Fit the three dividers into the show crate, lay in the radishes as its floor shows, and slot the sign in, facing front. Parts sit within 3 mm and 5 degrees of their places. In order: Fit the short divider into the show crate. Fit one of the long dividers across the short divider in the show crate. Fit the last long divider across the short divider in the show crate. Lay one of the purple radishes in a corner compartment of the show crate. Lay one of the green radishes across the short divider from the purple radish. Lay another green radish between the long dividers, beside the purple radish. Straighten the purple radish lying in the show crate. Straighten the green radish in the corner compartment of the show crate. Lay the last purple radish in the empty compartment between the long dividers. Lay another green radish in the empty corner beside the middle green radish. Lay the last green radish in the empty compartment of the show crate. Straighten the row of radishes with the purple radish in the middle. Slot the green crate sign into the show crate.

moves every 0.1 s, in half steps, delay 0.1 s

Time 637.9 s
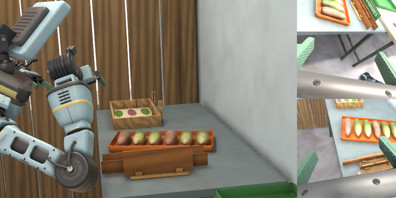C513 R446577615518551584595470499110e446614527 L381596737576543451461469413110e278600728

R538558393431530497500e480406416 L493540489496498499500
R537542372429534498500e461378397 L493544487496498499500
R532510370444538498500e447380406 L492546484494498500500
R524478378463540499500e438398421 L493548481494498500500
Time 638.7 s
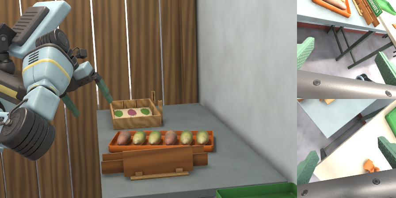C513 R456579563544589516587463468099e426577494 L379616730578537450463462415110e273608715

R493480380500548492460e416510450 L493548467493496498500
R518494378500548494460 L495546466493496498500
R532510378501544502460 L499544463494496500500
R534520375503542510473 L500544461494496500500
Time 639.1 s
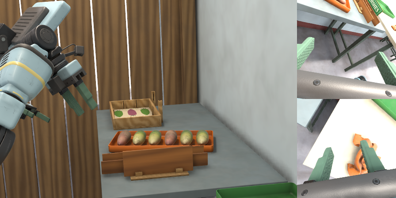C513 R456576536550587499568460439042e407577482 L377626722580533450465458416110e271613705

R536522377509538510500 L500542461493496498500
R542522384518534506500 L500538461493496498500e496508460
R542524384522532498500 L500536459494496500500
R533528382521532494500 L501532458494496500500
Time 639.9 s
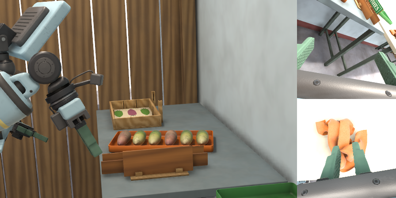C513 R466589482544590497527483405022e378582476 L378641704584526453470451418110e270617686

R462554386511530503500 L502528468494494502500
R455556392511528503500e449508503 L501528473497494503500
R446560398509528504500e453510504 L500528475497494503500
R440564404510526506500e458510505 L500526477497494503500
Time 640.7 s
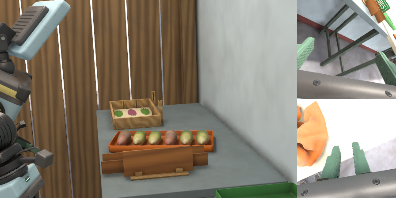C513 R443615439536593494488499401022e357584477 L379652692588526460479445419110e270618671

R470526473503510503500 L501510487
R489510488e498508501
L499502498
hold
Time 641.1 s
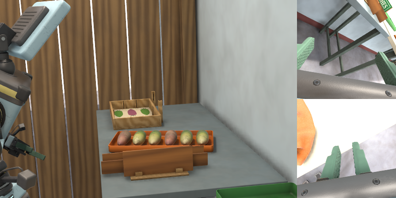C513 R438619434534594494483500402022e354585478 L379654690588526461481444420110e271618668

hold
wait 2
B501501500
B502504501
L501500502 B503506502
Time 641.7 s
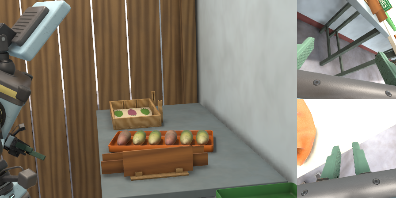C513 R438619435534594494483500402022e355585478 L379654690588526461481444419110e271618669

B504508503
B505511503
B506513504
B508515505
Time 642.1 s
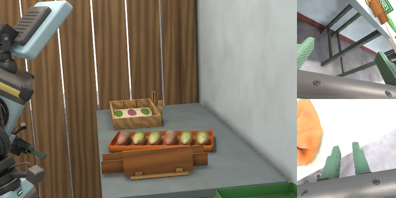C513 R440619440534594494484500401022e357585482 L379654695588526461481444419110e271618672

B509518505
B510520505
B511521506
B512523507
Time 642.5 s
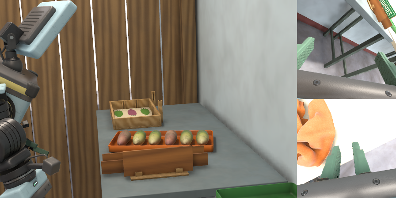C513 R445619451534594495485500401022e361585491 L380654705589526463483444419110e272618679

B512525508
B513527508
B514529509
B515531509
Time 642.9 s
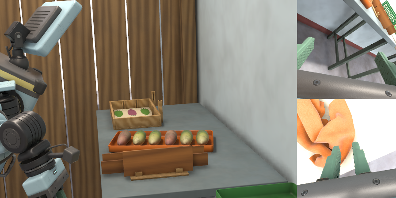C513 R452619465534594496488500401022e366585503 L381654718590526465485444419110e274618689

B516532509
B517533510
B517535511
B517536511
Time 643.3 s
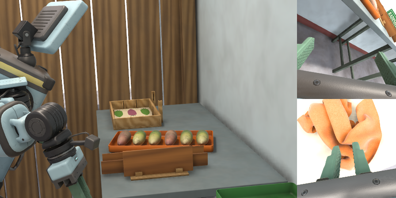C513 R461619485535594497491500400022e373585519 L382654735591526468487444418110e275618703

B518536510
B519537511
B519538512
B519539512
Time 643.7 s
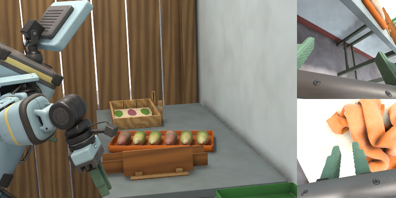C513 R469619506535594498494500400022e380585538 L382654754592526471490444418110e276618718

B519540511
B520540511
B520540512
B520539512
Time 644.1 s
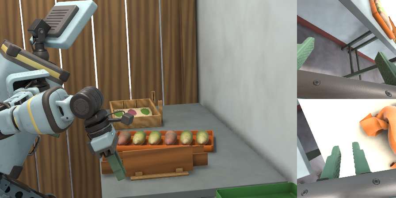C513 R477619530535594499498500400022e388585558 L381654774593526474493444418110e277618735

B519539512
B519539512
B519539511
B519539511
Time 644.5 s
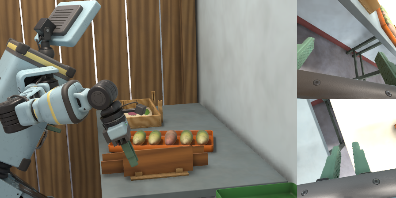C513 R485619554535594500501500400022e394585579 L379654795594526477496444417110e277618751

B519538511
B518537511
B518536511
B517535511
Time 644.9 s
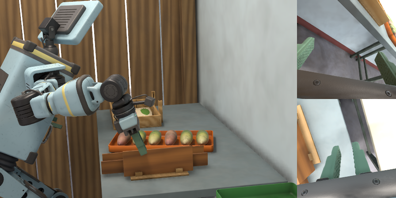C513 R491619578535594502505500400022e399585599 L378654814594526481499444417110e277618767

B517533510
B516532509
B515531509
B514529509
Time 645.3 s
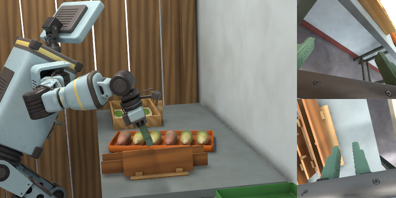C513 R496619598535594503508500400022e404585618 L375654831595526484501444417110e276618782

B514527508
B513526508
B512524507
B511522507
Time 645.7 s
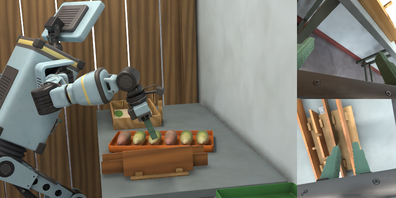C513 R499619615534594503510500401022e407585633 L373654845595526486503444417110e275618793

B510520506
B509518505
B508516504
B506513504
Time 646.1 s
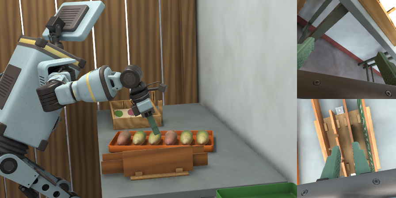C513 R501619627534594504512500401022e409585644 L371654855596526488505444417110e274618802

B505511504
R499502498 B505509503
B504507502
B502504501
